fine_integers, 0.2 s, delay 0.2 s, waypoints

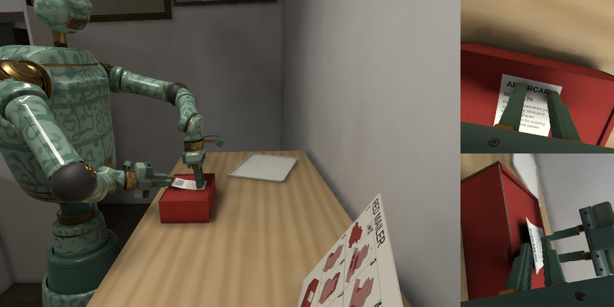R 363 -10 103, 84 50 -21, 24 0 97, 14. L 467 -9 92, 8 0 -100, -1 -100 0, 30. Base. Camera 633 -997 490, -6 96 -29, 100 5 -3
36332,-970,10257,11389,17460,15104,1417,46674,-863,9203,-31378,150,-1283,2954,0,0,0

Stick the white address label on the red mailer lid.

34044,-5151,11533,11430,17445,15164,4017,46380,-795,9961,-31456,146,-318,2977,-9,38,2
